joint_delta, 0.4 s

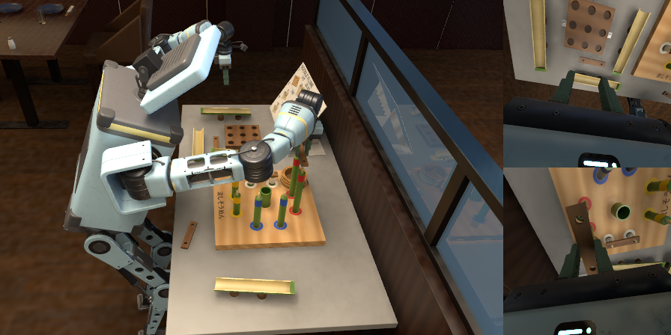R joints 122 12 -85 60 -86 101 -35, 603 -85 282, 0 -1 -100, -99 11 0, 25. L joints 121 77 -73 111 102 -108 29, 410 415 318, 6 -5 -100, -13 -99 5, 42. Torso joints 442. Base. Camera 134 -1195 1193, 19 74 -64, 98 -21 5

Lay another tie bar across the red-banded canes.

R489505499510497488506475 B500500500
